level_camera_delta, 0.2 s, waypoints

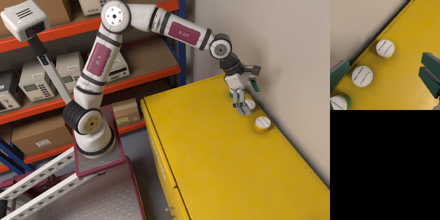R 274 639 557, 51 79 -33, -54 -1 -84, 120. Camera 1675, -6 76 65, 100 8 0

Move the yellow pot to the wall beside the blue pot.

R476477517500500501500
